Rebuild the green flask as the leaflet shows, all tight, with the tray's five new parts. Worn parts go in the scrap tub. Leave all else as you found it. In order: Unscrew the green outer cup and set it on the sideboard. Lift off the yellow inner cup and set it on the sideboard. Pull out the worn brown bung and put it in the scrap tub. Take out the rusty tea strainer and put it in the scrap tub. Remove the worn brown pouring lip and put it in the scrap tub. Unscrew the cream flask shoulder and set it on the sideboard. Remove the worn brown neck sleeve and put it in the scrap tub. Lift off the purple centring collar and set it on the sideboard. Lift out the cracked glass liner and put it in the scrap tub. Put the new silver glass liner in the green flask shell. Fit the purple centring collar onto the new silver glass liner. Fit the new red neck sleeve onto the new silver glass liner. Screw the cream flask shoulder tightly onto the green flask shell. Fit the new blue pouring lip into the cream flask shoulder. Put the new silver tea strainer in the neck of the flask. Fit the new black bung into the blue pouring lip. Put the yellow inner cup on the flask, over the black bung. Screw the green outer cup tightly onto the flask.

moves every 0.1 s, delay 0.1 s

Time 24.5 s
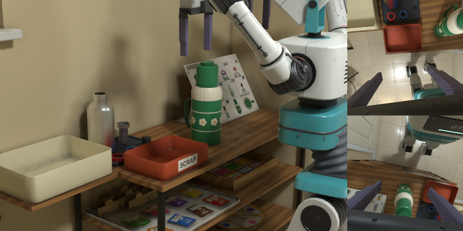C515 R573562768500600500442500419128e642515790 L515572707500600500558500581128e529520635

hold
R500497500 L500497500
R500490500e500491500 L500490500e500491500
R500482500e500482500 L500482500e500482500
R500478500e500478500 L500477500e500478500
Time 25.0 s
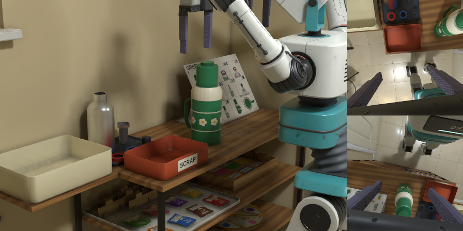C515 R573558768500600500442500419128e642514790 L514569707500600500558500581128e529519635

R500478500e500479500 L500478500e500479500
R500482500e501480501 L500483500e499480499
R500491500e501487501 L500491500e499487499
hold
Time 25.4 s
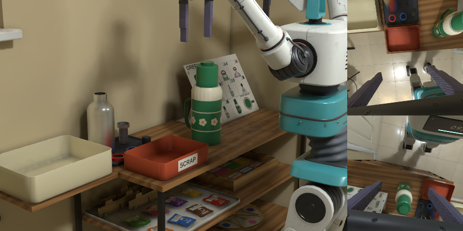C515 R573550768500600500442500419128e642505790 L515560707500600500558500581128e529510635

hold
hold
hold
hold
B503500494
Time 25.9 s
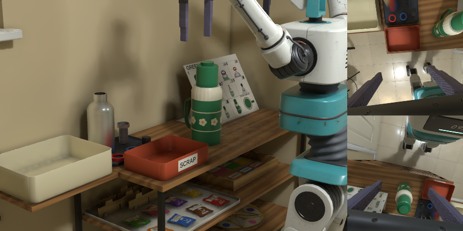C515 R573550768500600500442500419128e642504790 L515560707500600500558500581128e529509635

B509500479
R500500501 B516499461
L499501503 B522499447
B525499439
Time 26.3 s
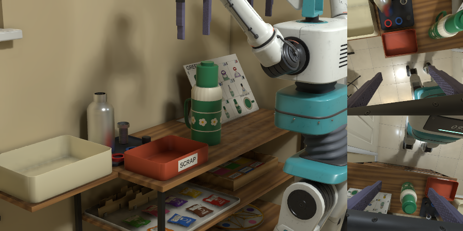C515 R576550775500600501436500424128e645504791 L513560718500600501565500576128e523508642

B526499437
R501500500 B524499442
R501500500 B519499453
B513499469
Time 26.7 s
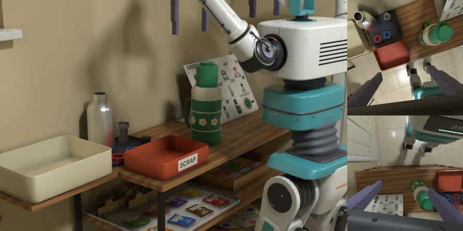C515 R585550791500600500422500438128e657504793 L511560748500600500578500562128e506508674

R500499498 B505499485
B500500487
B499500474
B500500456
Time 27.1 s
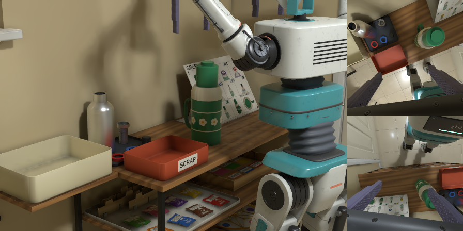C515 R588550792500600500419500441128e660504792 L513560753500600500581500559128e504508679

B500500444
B500500441
B500500446
B500500459
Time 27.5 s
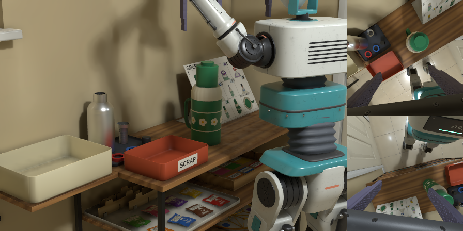C515 R604550795500600500411500455128e673504783 L523560768500600500590500545128e502508696

B500500477
hold
L499500499
R499500500 L499500499
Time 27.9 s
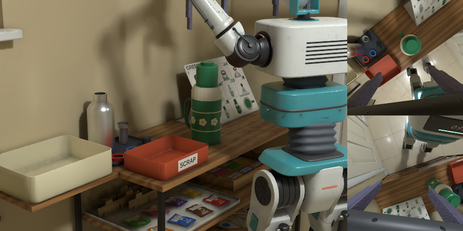C515 R609550795500600500408500461128e679504778 L527560773500600500592500539128e502508704

hold
hold
R500500500
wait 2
R495505503500502501500 L501508506500519500479e489512512
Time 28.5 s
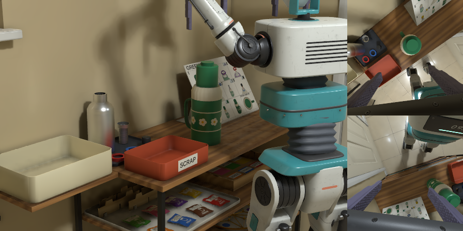C515 R609550795500600500408500461128e679504778 L527560773500600500592500539128e502509704

R489511508499503503500 L502516513500539500500e485519520
R479521514497506506500 L501519515500548500500e490516519
R471531519496509509500 L502517514500550500500e495512514
R465538521496512510500 L502515512500550500500e495512514
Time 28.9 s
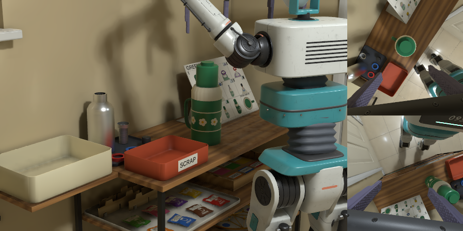C515 R602557800494600498406493467128e677506783 L527566778500600500599500483108e497515712

R461543522495514511500 L502515511501550500500e493513514
R458547521494514512500 L501515511501551500500e493514513
R459548519494515513500 L501514511500551500500e494514513
R460549516493516514500 L502513510500551500500e496514514
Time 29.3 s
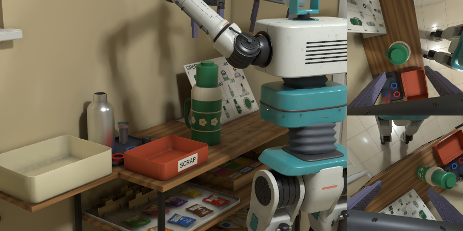C515 R587573808479598493404478485128e673511790 L528572782500600500567500426107e495520717

R461550514492516514500 L502513510500551500500e496514512
R462552511490516514500 L501513510500551500500e496514512
R462553507489517514500 L501513510501550500500e497513512
R464553503487519515500 L502514510501550500500e497514511
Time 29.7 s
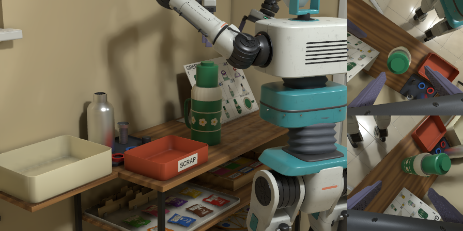C515 R570595814458590488409460512128e669521799 L529578787500600500496500400107e493526723

R465554499486520515500 L502515510500551500500e498515512
R467554495483520516500 L502517510500551500500e498515511
R470554490481521517500 L501519509500551500500e497515509
R475551485478523518500 L501521507500549500500e495516507
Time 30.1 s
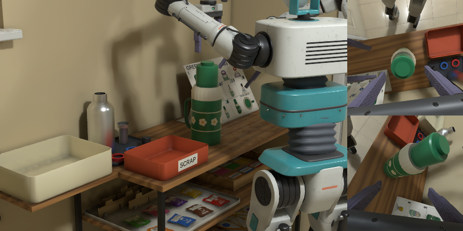C515 R555618813436576485428448546128e665537809 L529584791500600500428500431107e492532728

R479546480476523519500 L501521504501544500500e495516506
R486538479477521517500 L500514502501528500500e496510502
R493529479479519515500
R497522480480517515500
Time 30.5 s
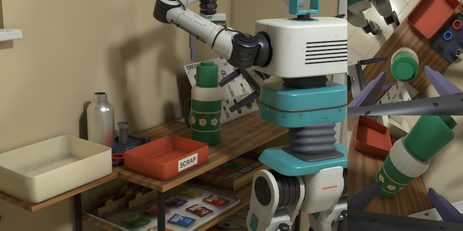C515 R546638806415552487461456581128e669566815 L530592794500600500401500485107e491538730

R502519480479516514500
R505516481479515514500e529575467
R508512481480515514500e528569459
R511510481480515514500e527563451
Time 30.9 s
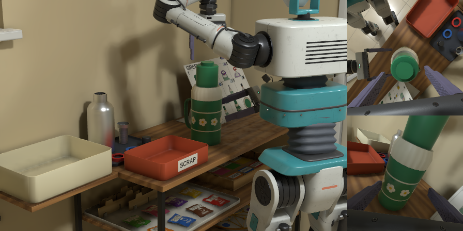C515 R546647797405530497490480597128e680599806 L530592794500600501401500485107e491538730

R510507488486511509500e519542461
R504502495494505504500e508518481
Re501505495 L500501500
hold
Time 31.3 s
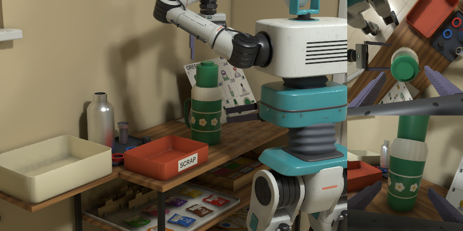C515 R550650792402518508508500600128e688616791 L530592793500600501401500485107e491538730

hold
hold
R489502499500499500500 L501505500499500500500
R478504499 L501510499
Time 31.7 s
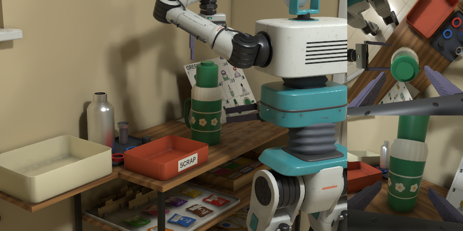C515 R548650792402517507507500600128e686617792 L530593793500600500401500485107e491539731

R472505501 L501514499
R470505502500500500500 L500515500
R470506502 L500516500
R470506502 L500516500
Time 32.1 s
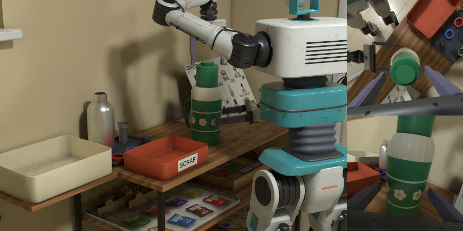C515 R536652792402517506506500600128e677619793 L530599793500600500401500485107e490541731

R470505503 L500513500
R473505502 L500508500
R480504502 L500504500
R487503501
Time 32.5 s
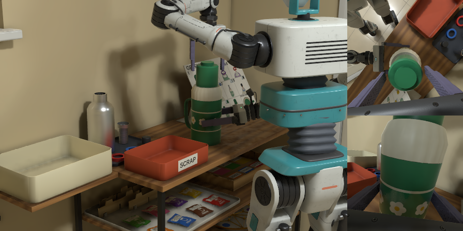C515 R523654793402517506506500600128e662622792 L530604793500600500401500485107e489543731

R494502501 L500500500
hold
hold
R500500500
R500500500500500500460 L500500500500500500460
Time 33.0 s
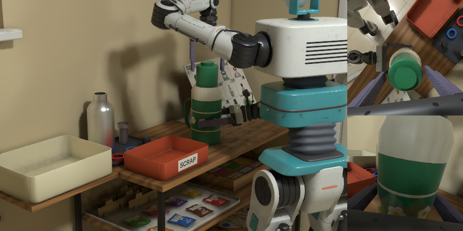C515 R522654793402517506507500600128e661623792 L530604793500600500401500485107e489543731

R500500500500500500460 L500500500500500500460
R500500500500500500460 L500500500500500500460
R500500500500500500460 L500500500500500500460
R500500500500500500490 L500500500500500499490
R500500500500500500490 L501500500500500499490
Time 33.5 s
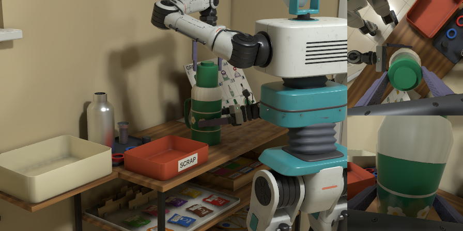C515 R522654793402517507507500600123e661623792 L530604793500600500401500485087e489543731

R500500500500500500490 L501500500500498500490
L500500500500485500500e501495499
Re499498502 L500500500500470500500
L500500500500456500500
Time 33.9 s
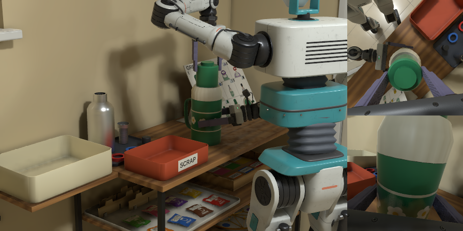C515 R522654793402517506506500600123e661623791 L530604793500600500404500471087e489543731

L500500500500447500500e502492498
L500500500500443500500
L500500500500443500500e503491498
L500500500500444500500
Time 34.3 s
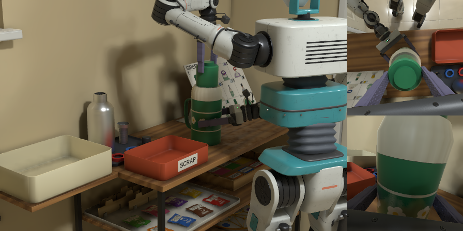C515 R522654793402517506506500600123e661622792 L530604793500600500453500412087e490540730

L500500500500444500500e504490498
L500500501499444500500
L500500500499443500500
L500500500499443501500e505489499
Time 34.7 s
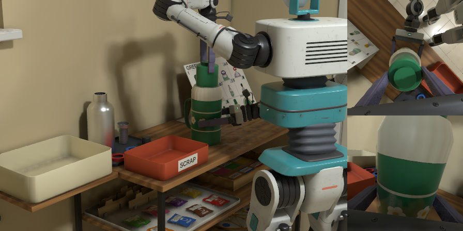C515 R522654793402517507507500600123e660622792 L530603793500600500535500406087e491536729

L500500500499444500500
L500500500499444500500e507488499
L500500500499444500500
L500500500499443500500
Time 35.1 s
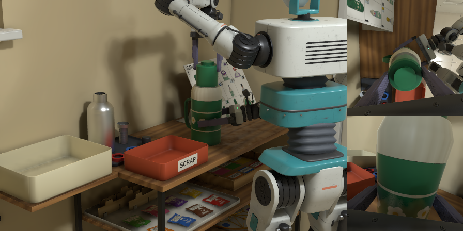C515 R522654793402517507507500600123e660622792 L530603793500600500597500475087e493530727

L500499500499443500500e508488500
L500500500499444500500
L500500500499444500500e510486499
L500499500499444500500
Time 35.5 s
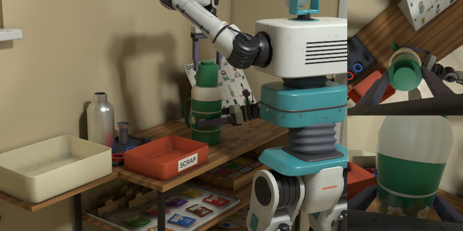C515 R522654793402517507507500600123e660622792 L530603793500600500588500547087e496526727

L500499500499443500500e504495500
L500499500499443500500
L500499500499444500500e501499501
L500499500499444500500
